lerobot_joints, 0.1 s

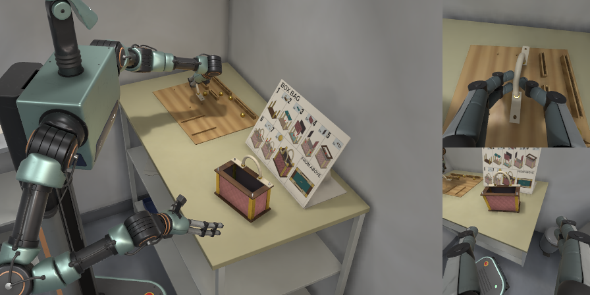R joints -21 46 136 70 -48 60, 411 -151 216, 50 71 -50, 82 -58 0, 126, tips 0 -75 146, 12 74 147, -12 74 147. L joints -1 60 65 19 -89 -162, 277 792 91, -40 58 -71, 83 56 0, 6, tips 0 12 146, 12 -11 147, -12 -12 147. Torso joints 804. Base. Camera 558 -1126 1251, -7 78 -62, 100 9 1
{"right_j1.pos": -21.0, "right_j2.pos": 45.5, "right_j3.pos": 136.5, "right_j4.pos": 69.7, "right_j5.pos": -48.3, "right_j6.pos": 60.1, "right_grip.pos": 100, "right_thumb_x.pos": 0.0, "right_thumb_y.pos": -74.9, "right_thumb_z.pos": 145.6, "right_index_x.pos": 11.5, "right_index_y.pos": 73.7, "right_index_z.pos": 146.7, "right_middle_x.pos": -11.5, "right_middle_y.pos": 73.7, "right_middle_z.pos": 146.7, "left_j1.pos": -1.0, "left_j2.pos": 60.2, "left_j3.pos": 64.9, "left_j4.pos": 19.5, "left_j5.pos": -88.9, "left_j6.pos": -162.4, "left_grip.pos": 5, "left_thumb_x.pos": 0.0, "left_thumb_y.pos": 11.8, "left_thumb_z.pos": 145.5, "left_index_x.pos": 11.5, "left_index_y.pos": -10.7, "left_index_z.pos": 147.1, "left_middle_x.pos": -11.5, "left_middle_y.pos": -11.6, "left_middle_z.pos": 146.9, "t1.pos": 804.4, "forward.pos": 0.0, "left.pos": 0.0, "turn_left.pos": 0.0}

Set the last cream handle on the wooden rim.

{"right_j1.pos": -20.8, "right_j2.pos": 45.4, "right_j3.pos": 136.4, "right_j4.pos": 69.7, "right_j5.pos": -48.5, "right_j6.pos": 60.0, "right_grip.pos": 100, "right_thumb_x.pos": 0.0, "right_thumb_y.pos": -74.9, "right_thumb_z.pos": 145.6, "right_index_x.pos": 11.5, "right_index_y.pos": 73.6, "right_index_z.pos": 146.8, "right_middle_x.pos": -11.5, "right_middle_y.pos": 73.6, "right_middle_z.pos": 146.8, "left_j1.pos": -1.6, "left_j2.pos": 61.3, "left_j3.pos": 66.0, "left_j4.pos": 20.8, "left_j5.pos": -89.8, "left_j6.pos": -162.1, "left_grip.pos": 0, "left_thumb_x.pos": 0.0, "left_thumb_y.pos": 5.9, "left_thumb_z.pos": 143.4, "left_index_x.pos": 11.5, "left_index_y.pos": -5.7, "left_index_z.pos": 145.0, "left_middle_x.pos": -11.5, "left_middle_y.pos": -7.4, "left_middle_z.pos": 145.5, "t1.pos": 804.3, "forward.pos": 0.1, "left.pos": 0.0, "turn_left.pos": 0.0}
